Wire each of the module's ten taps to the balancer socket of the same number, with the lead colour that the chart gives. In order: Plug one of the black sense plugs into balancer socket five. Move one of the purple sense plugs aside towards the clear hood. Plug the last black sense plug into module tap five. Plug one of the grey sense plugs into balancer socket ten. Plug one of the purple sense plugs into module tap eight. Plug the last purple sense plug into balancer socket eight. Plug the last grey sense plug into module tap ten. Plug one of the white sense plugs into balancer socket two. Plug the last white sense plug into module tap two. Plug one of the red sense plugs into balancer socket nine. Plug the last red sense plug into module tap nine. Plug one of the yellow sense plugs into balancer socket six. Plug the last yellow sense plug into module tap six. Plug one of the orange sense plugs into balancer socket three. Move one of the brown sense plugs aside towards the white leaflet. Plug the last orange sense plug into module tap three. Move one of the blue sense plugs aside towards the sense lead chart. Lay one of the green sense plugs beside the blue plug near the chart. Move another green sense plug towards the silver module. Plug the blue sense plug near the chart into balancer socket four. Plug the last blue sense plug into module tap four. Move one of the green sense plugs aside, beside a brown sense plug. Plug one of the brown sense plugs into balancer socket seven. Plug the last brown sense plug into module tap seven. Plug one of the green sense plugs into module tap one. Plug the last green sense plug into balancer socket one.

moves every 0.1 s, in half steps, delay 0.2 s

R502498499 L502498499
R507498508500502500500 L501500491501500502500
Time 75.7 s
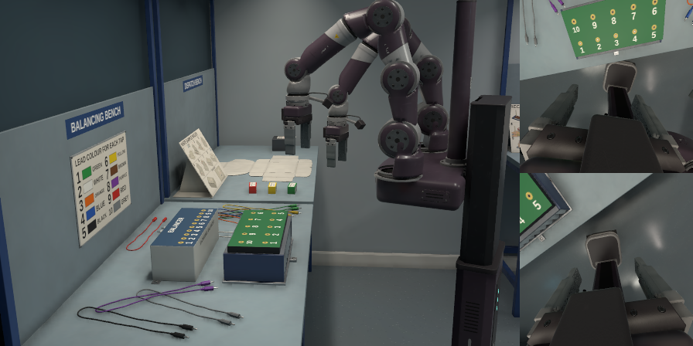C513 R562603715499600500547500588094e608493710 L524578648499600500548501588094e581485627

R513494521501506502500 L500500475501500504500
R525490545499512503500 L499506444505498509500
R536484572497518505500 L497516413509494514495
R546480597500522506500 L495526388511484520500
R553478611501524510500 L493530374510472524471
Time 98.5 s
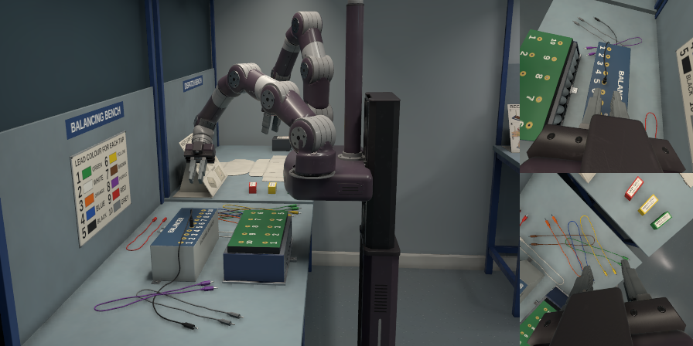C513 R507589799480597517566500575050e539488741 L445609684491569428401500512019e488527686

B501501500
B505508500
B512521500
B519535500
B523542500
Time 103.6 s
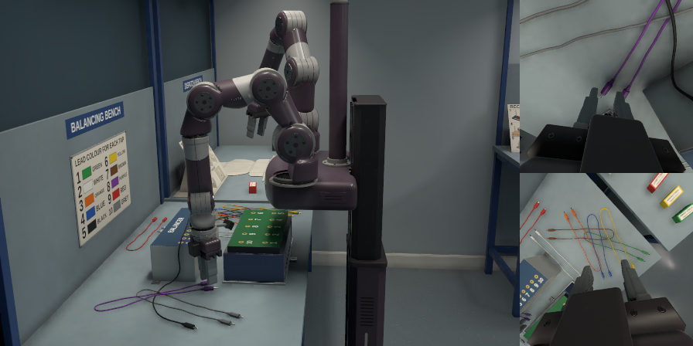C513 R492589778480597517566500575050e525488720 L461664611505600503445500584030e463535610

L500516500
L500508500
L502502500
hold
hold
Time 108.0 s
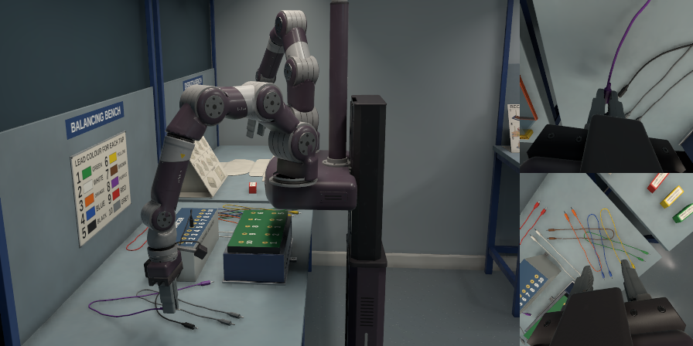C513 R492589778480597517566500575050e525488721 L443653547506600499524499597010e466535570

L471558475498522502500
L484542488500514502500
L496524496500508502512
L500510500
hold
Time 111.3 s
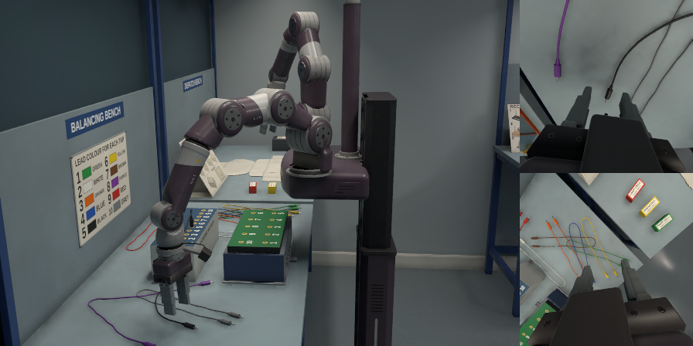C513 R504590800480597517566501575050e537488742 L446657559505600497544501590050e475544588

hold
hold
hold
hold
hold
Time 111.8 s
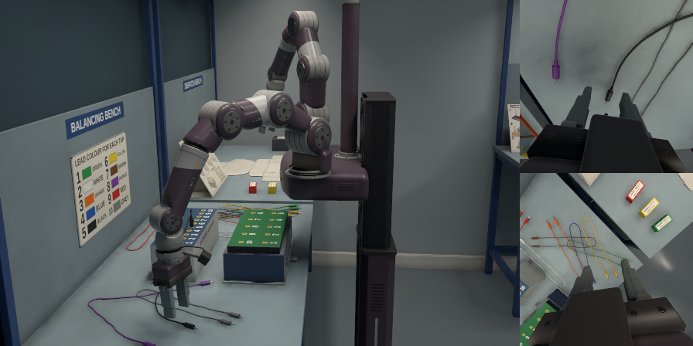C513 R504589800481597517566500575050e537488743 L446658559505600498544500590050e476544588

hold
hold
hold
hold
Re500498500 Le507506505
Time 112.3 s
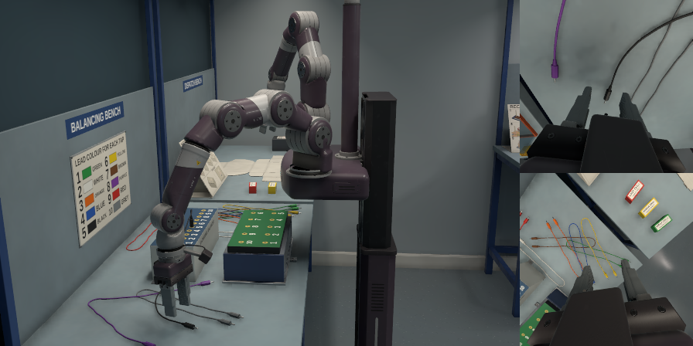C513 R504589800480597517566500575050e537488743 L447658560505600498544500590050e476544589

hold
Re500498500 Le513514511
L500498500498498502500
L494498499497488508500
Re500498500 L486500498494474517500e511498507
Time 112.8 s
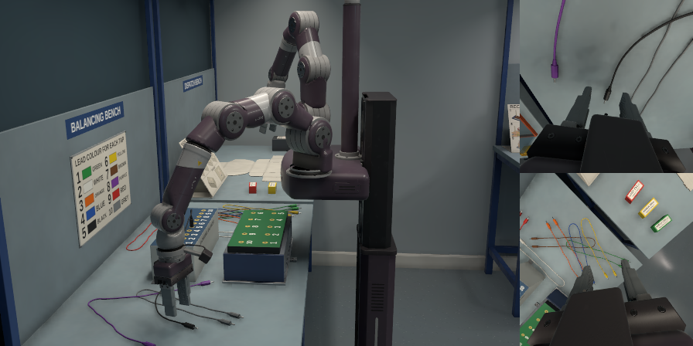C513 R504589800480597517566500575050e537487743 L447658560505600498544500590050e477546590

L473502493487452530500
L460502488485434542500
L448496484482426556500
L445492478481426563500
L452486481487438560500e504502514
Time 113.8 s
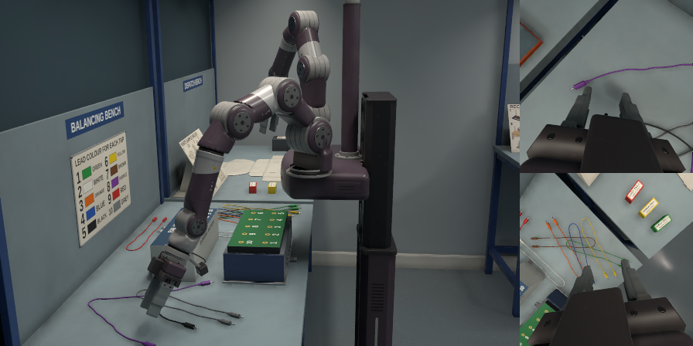C513 R504589800480597517566500575050e537487743 L428655554453581464453513588050e481547595

L481480490534428569500
L489482489538426566500
L495486489540428566500
L500486486540428566500
L504486483538428566500
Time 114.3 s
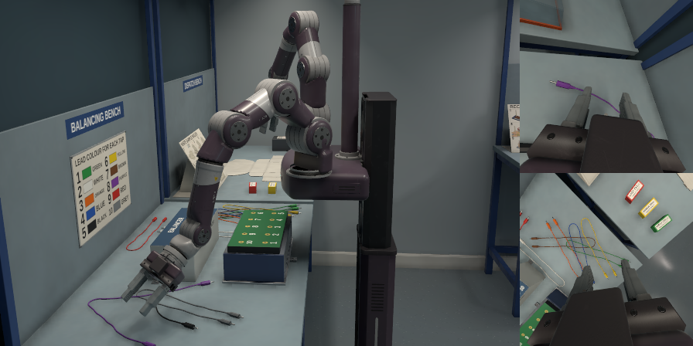C513 R504589800480597517566500575050e537487743 L421650551440557444420457542050e479553600

L510488485536428566500
L514490484534428569500
L519490486532426569500
L525492487530426569500
L529494491528426567500
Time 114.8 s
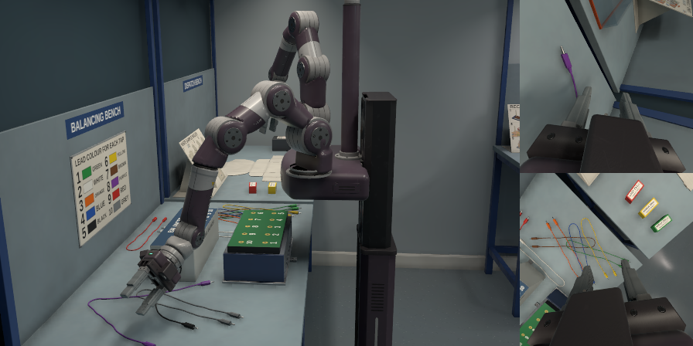C513 R504589800480597517566500575050e537487743 L422647547451545425457413475050e476558605

L534496494524424568500
L538500498520422568500
L540504501518420566500
L543506505513418565500
L546506511509416563500
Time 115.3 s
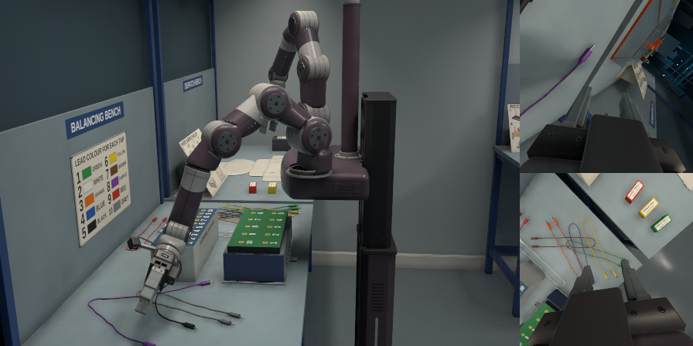C513 R504589800480597517566500575050e537487743 L430646544480543412540421453050e473561610

L550512518505414560500
L547514523500414554500
L539514524497428543500
L529512521495442531500
L524510519495452525500
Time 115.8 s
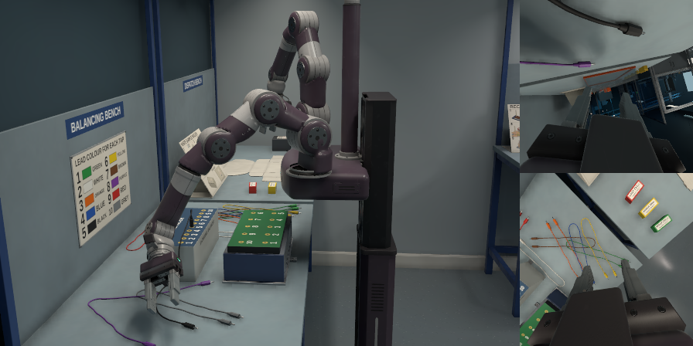C513 R504589800480597517566500575050e537487743 L442649548521548415593464502050e469566613

L522510520497454523500
L520508520494456521500
L520508520494458517500
L518508520494460515500
L516510520494462515500
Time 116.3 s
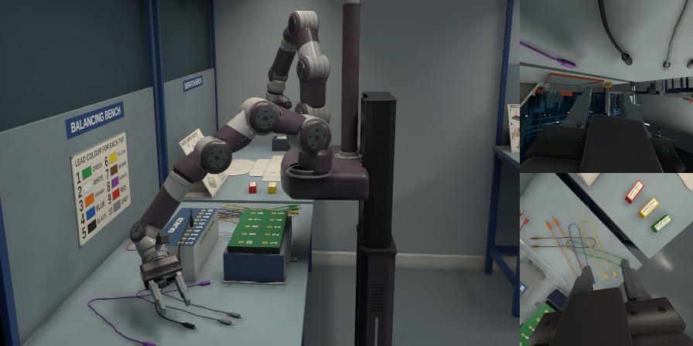C513 R504589800480597517566500575050e537487743 L448652553545552428588488546050e467572612

L514518515495472511500
L509522507497484506500
L506516503
hold
hold
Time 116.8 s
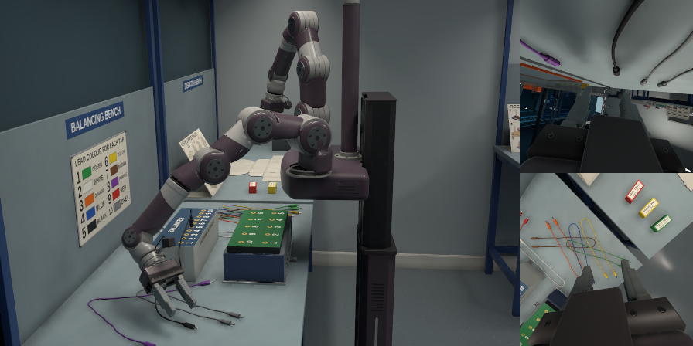C513 R504589800480597517566500575050e537487743 L451656557558554439573499568050e466579611

hold
L504504502500500502476
L506514503500498502500
L510526503
L512534503500496500500
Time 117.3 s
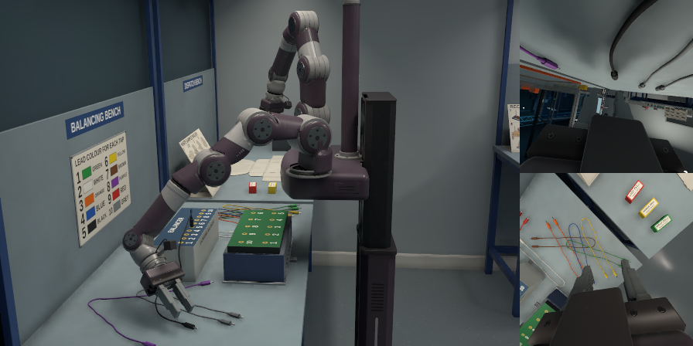C513 R504589800480597517566500575050e537487743 L452658558558555440572500569026e466580611

L510534503
L504526502
L502516502
L502508502
L502502500
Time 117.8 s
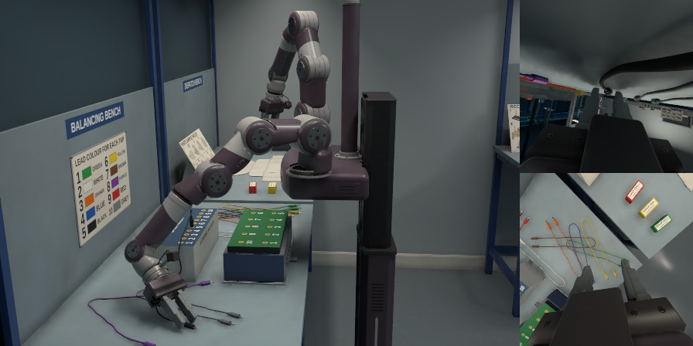C513 R504589800480597517566500575050e537487743 L453665558560555441570500571026e467588611

hold
hold
L502502500500500500474
hold
hold
hold
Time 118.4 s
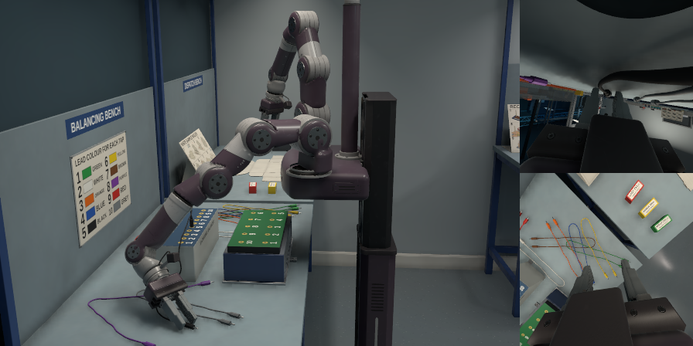C513 R504589800480597517566500575050e537487743 L454666559560554441570500571025e467589612

hold
hold
hold
L502498498
L502488498
L502460500
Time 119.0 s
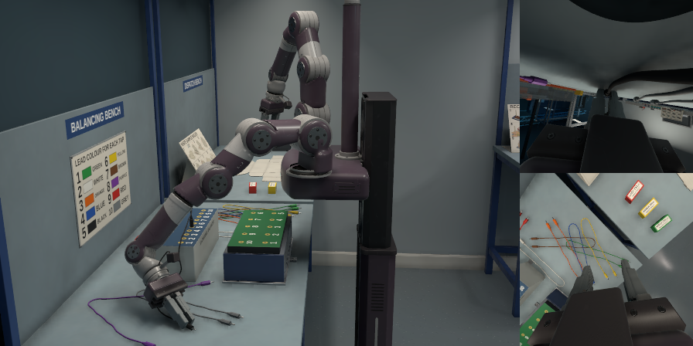C513 R504589801480597517566500575050e537487743 L454666559560554441570500571010e467589612

L502426500
L502390502
L504364502
L504352502
L504352502500498498500
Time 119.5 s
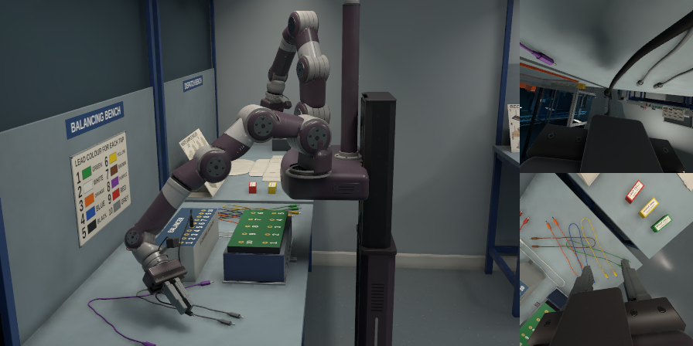C513 R504589800480597517566500575050e537487743 L453653558558555440571501570010e466574611

L502360502e527402509
Re498500502 L502374500e525418509
L504406500
L504440500
L502470500
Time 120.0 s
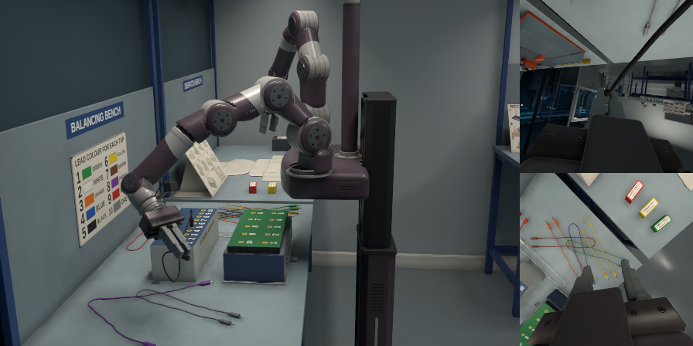C513 R504589800480597517566500575050e537487744 L453618558558555440571501570010e472545613

L500488500500500500500
L502498500
hold
B499500500
B492500500
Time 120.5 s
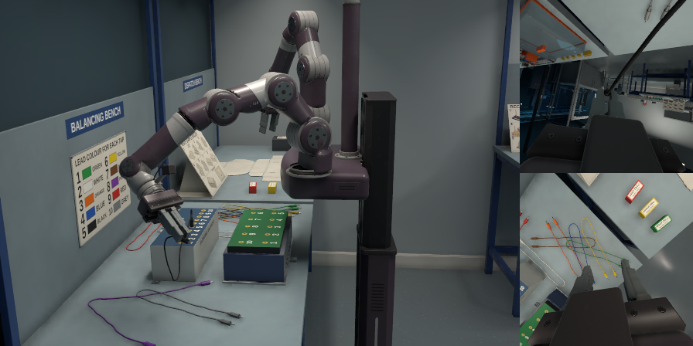C513 R504589800480597517566500575050e537487743 L453610558559555441571500571010e473540614

B480500500
B465500499
B452501499
B443501499
B438501499
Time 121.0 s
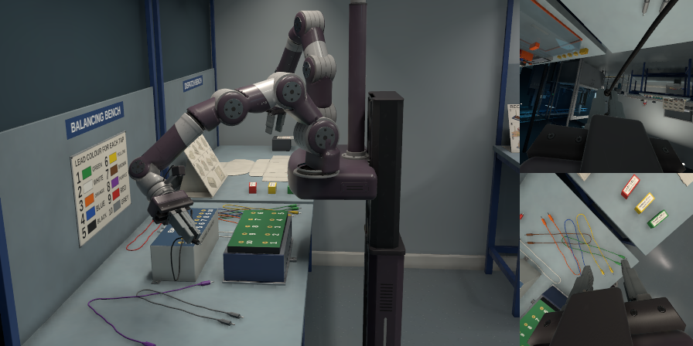C513 R513589799481597517566500575050e545487742 L462610558559554440571500570010e481540613

B438501499
B442501499
B450501499
B460501499
B474500500
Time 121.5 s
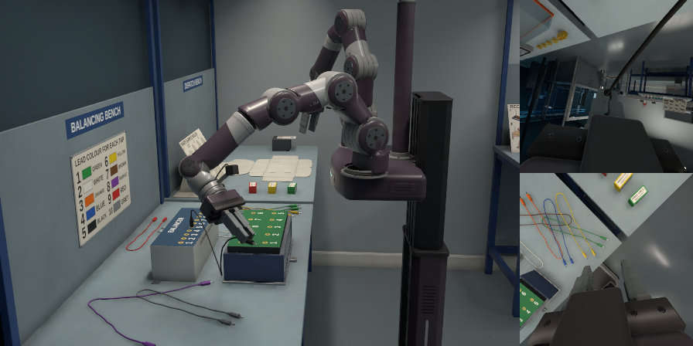C513 R546589795480596517567500575050e575487739 L494610554558555440571501570010e510540609

hold
hold
hold
hold
hold
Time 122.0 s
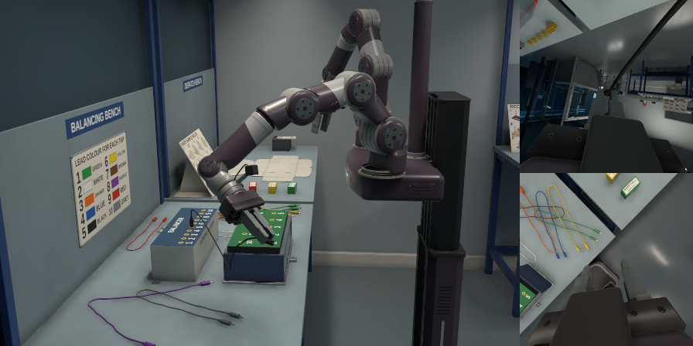C513 R554589794480597517567500575050e586487737 L502610553559555440571500570010e522540608

hold
hold
hold
hold
hold
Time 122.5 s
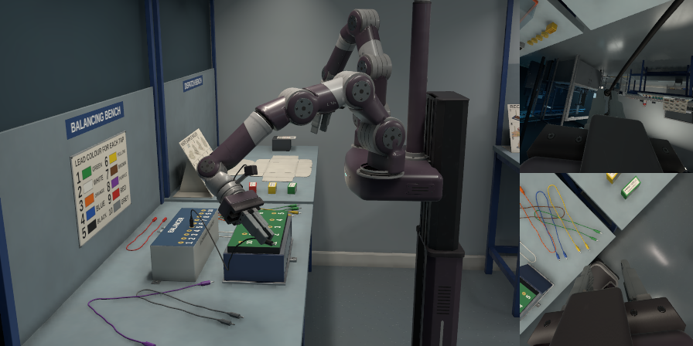C513 R555589794480596517567500575050e586487737 L503610552558555440571500570010e522540608

hold
hold
hold
hold
hold
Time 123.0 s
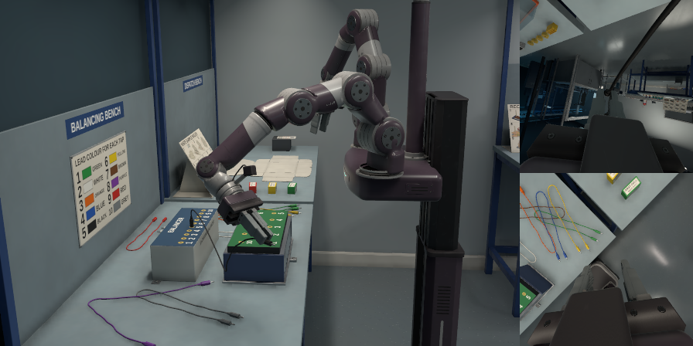C513 R554589794480597517567500575050e586487737 L502610553559555440571500570010e522540608

L500498502
L493498513502506498500
L483498526505514495500
L466498552513528490500
L449498577518540484500
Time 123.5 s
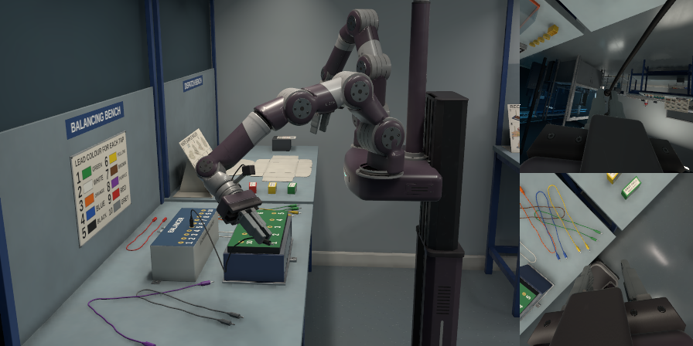C513 R554589794480597517567500575050e586487737 L501610554558555439573499568010e521540608

L435498594523550477500
L427500601527556473500
L426502603528560468500
L425502601528560464500
L427502599528562460500
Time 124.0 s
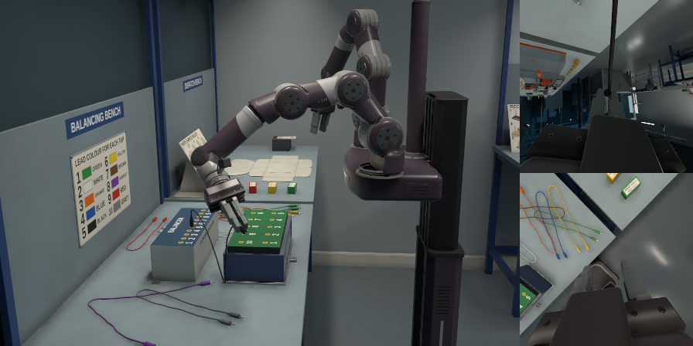C513 R554589794481597517567500575050e586487737 L485610576541558430591473532010e518538621

L427504601527562458500
L432504603527564458500
L434504605525564459500
L444504607523566459500
L457504612522570461500
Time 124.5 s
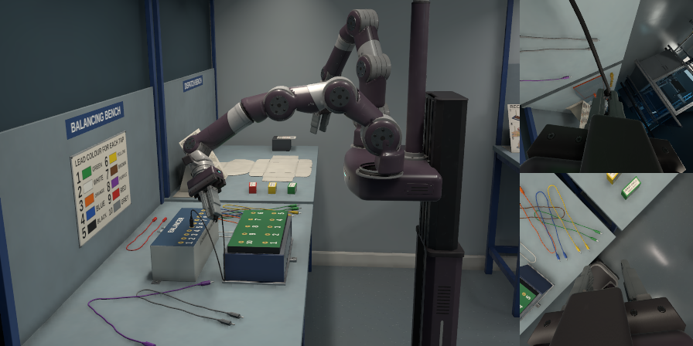C513 R554589794480597517567500575050e586487737 L466611602524564427576441473010e513541637

L473504616520572461500
L488504616515572460500
L500504617513572456500
L510504616511572454500
L516504615509572455500
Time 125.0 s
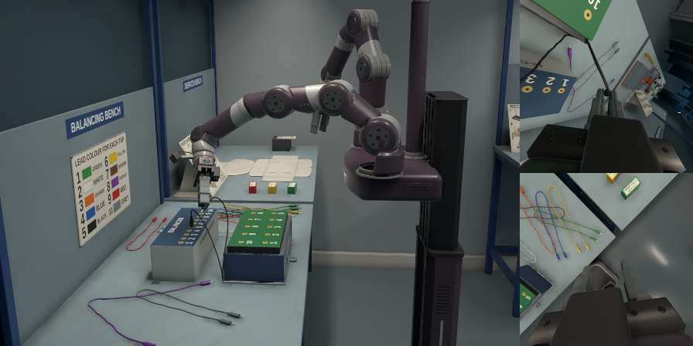C513 R554589795480597517567500575050e586487737 L457612632503570429519430432010e514542652

L518504615507572457500
L522504616505572459500
L524502616503574459500
L526502616501574462500
L532504615500574464500
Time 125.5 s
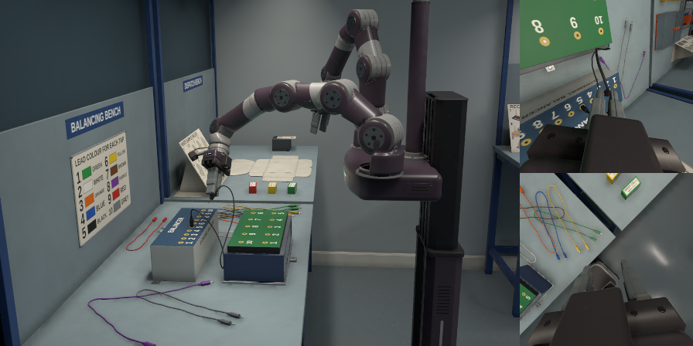C513 R554589795481597517567500575050e586487737 L461614662488576436448440439010e520540666

L551502607498574462500
L569500590493572461500
L592500566489570459500
L612502541485566459500
L622506526486566463500
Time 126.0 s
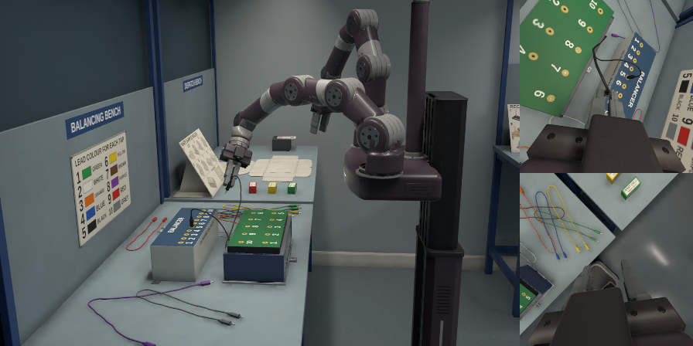C513 R554589795481597517567500575050e586487737 L471614687477580444409462484010e530537678

L625512519488564469500
L618532514491562473500
Re500500504 L604552512491556475500e555496508
L567560506494538481500
L530554500497520488500
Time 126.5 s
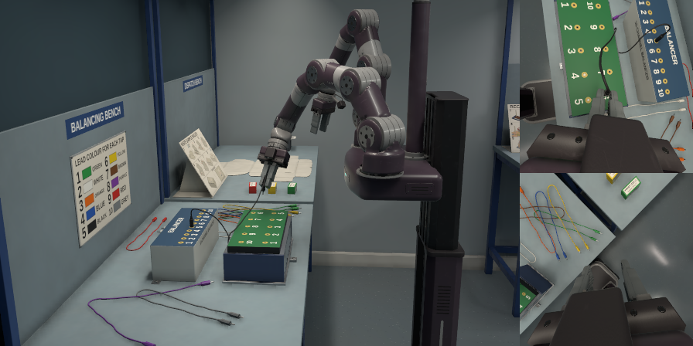C513 R554589795480597517567500575050e586487737 L502620696468581452412494548010e547525682

L508542497499508494500
L502526498
L502514498
L502506498
L502502498
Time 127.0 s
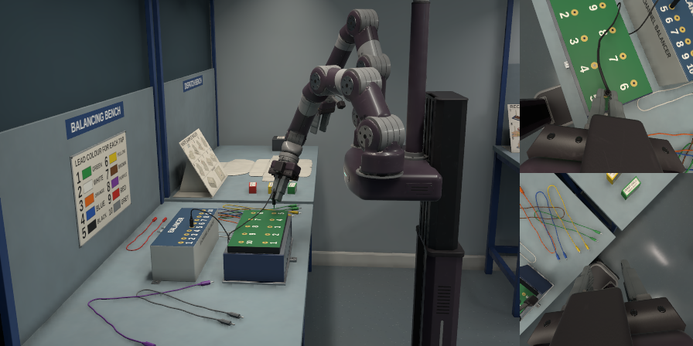C513 R554589795480597517567500575050e586487737 L509631697467583454420501560010e551530684

hold
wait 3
L502498496
hold
hold
hold
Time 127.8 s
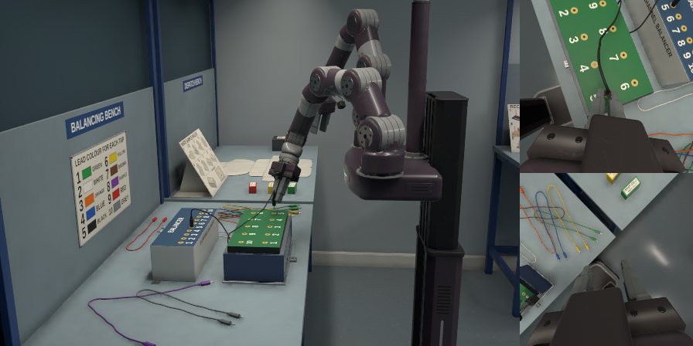C513 R554589795480597517567500575050e586487737 L509631697467583454420501560010e551531685

L500500498500496500500
L500500498500490500500
L500498498500480500500
L500498498500474500500
L500498498500476500500
L502500498500484500500
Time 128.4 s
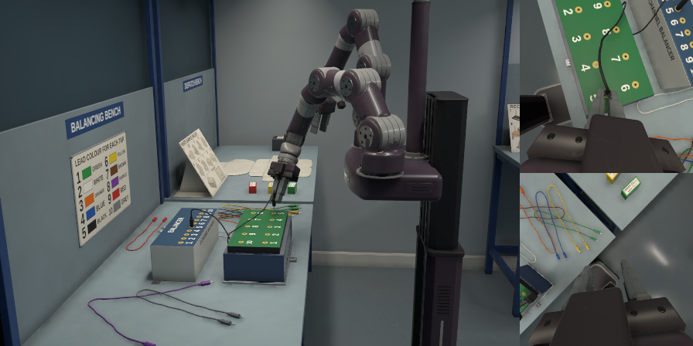C513 R554589795480597517567500575050e586487737 L509631697471583452416501554010e549532685

L502500498500492500500
hold
hold
L502502500
L500506504
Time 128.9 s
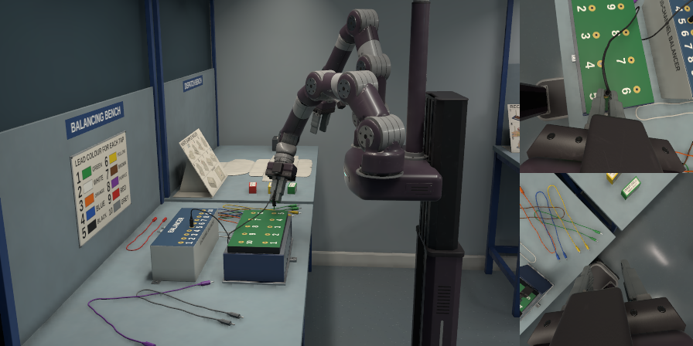C513 R554589795480597517567500575050e586487737 L508632697477583449409501542010e547534686

L500508504
L500510502502500502500
L500508498
L501504494
L499502494
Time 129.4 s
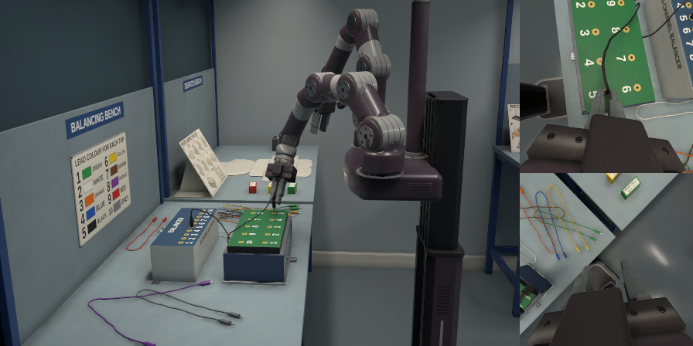C513 R554589795480597517567500575050e586487737 L508633698477583449409501542010e547536687

L499504494
L500506496
L502508498
L502512498
L502516498
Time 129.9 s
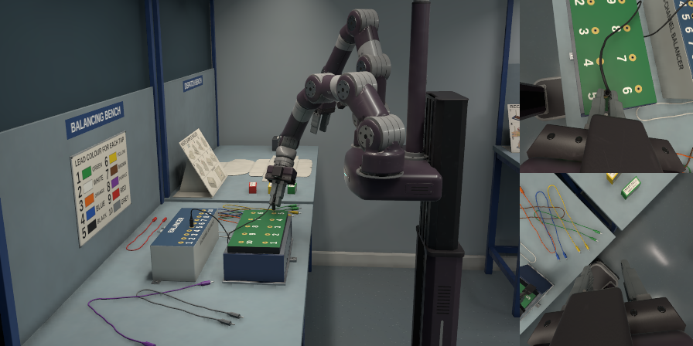C513 R554589795480597517567500575050e586487737 L508635697477583449409500542010e547536687

L502516496
L500516496
L500520496
L502522496
L502516496
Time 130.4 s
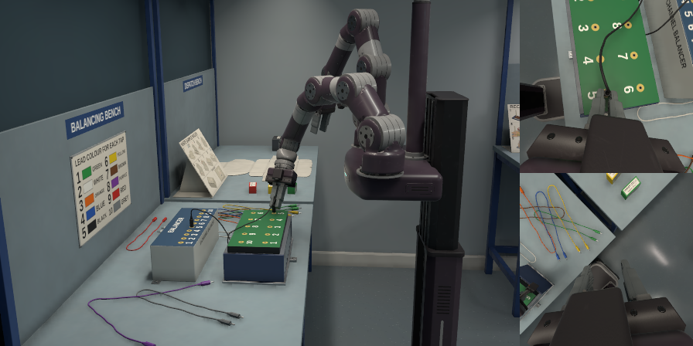C513 R554589795480597517567500575050e586487737 L508637698476582449409500542010e547538688

L502516496
hold
hold
L502506496
L502498498
L502494498
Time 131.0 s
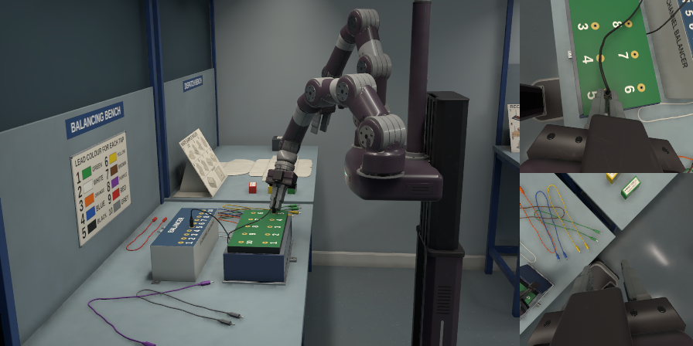C513 R555589794480597517567500575050e586487737 L508638698475582448409500542010e547540688

L502492498
hold
hold
L502498498
L502502498498500500510
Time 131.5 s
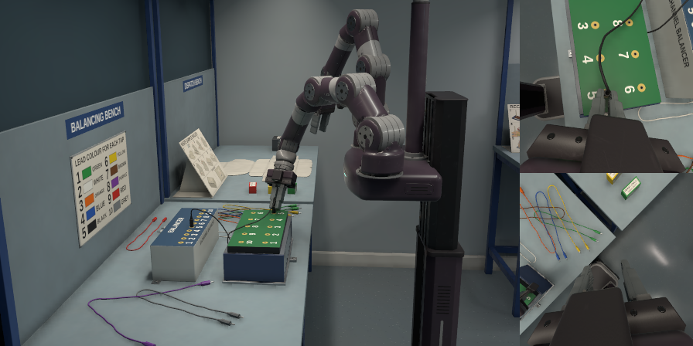C513 R554589795480597517567500575050e586487737 L508638698477583450409500542010e547538687

L502504498500500500509
L502502498500500500500
L504490502
L507474509500504500500
L515444522500508500500
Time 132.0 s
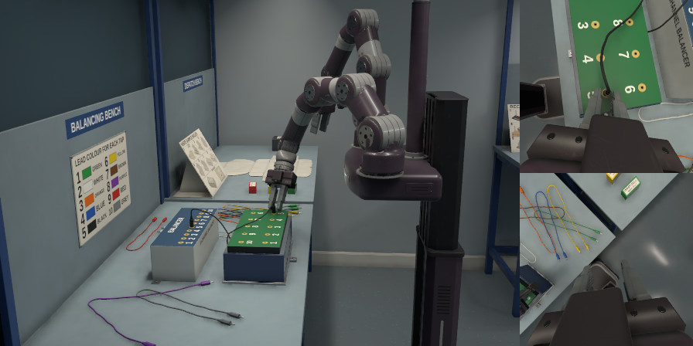C513 R554589795480597517567500575050e586487737 L508638698477583449409501542019e546539688

L521412538502510502500
L522386548511506509500
L515376543520498516500
L490392501523476521500
L463420456521452526500
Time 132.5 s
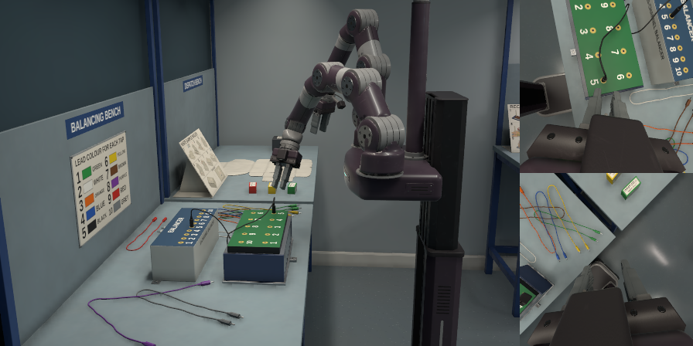C513 R554589795480597517567500575050e586487737 L512619707470584455412494547019e553528686

L442460416515432526500
L431490397509422527500
L431506391506418530500
L435508395504416532500
L439508392502416536500
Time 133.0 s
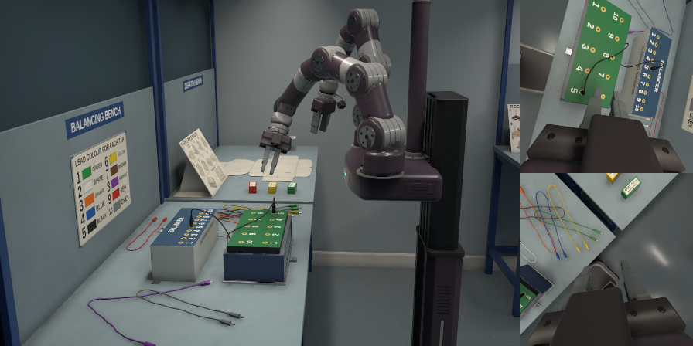C513 R554589794480597517567500575050e586487737 L500606691473584453405468497019e551516675

L443508392502416538503
L447508390503416540500
L451508389501416542504
L455510389497418545500
Re500498500 L461514390495418545506e461532456
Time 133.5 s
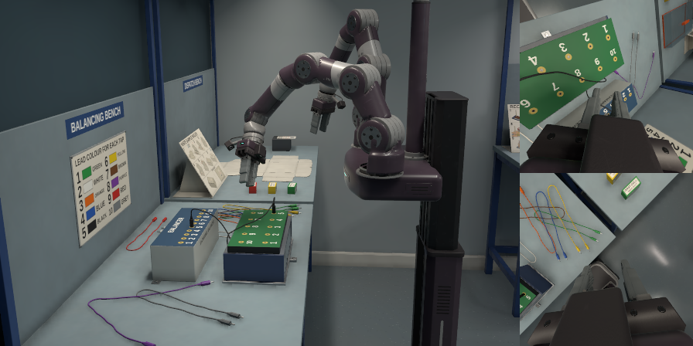C513 R554589795480597517567500575050e586487737 L485608664488579440446444437026e537520666

L466520387493418545500
L472528386491420545505
L478538386487420546500
L485546387485422546506
L489552389484424548500
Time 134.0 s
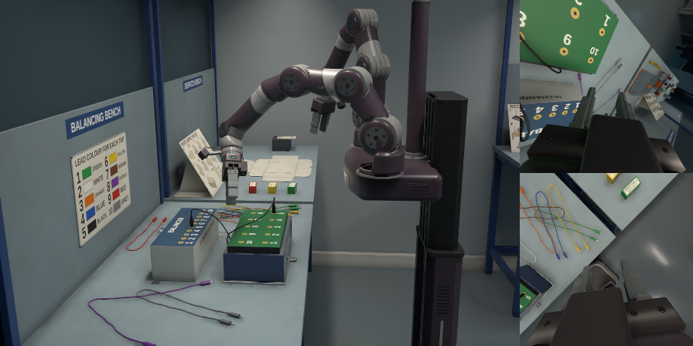C513 R554589795480597517567500575050e586487737 L476613636504574433524434429037e526528655

L495556392484426550506
L501560391482428550500
L507562390480428549500
L509564388477430547500
L511566388477432545500
